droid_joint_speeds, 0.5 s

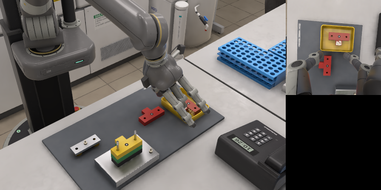R joints 17 28 38 93 -18 70 -11, 601 208 76, -2 32 -95, 99 15 3, 64, tips 0 -45 176, 30 124 157, 0 43 178, -30 124 157. Torso joints 593. Base. Camera 1232 -297 769, -64 41 -65, 53 85 2

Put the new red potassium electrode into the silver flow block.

[-0.25, -0.11, -0.21, 0.06, -0.51, 0.23, 0.22, 0.57, 0.000, 0.000, 0.000, 0.000, 0.000, 0.000, 0.000, 0.000, 0.000, 0.000, 0.000, 0.000, 0.000, 0.000, 0.000, 0.000]
